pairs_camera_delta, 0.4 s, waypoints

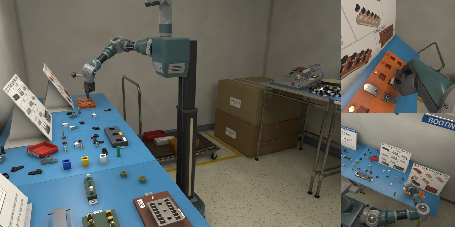R -578 -118 1794, -1 96 29, -40 -27 88, 4, tips 15 33 124, 16 59 125, 7 45 62, -10 43 56, -22 42 51. Base. Camera 1389, 1 -95 -30

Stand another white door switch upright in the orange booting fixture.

position x=+0 y=+3 z=+2 rotation rx=+0.9 ry=+0.5 rz=+0.2 grip=-4 thumb thumb_x=+1 thumb_y=+14 thumb_z=-5 index index_x=+2 index_y=-14 index_z=-5 middle middle_x=+0 middle_y=+0 middle_z=+0 ring ring_x=+0 ring_y=-1 ring_z=+0 little little_x=+0 little_y=+0 little_z=+0 | base forward=+0 left=+0 turn_left=+0.0
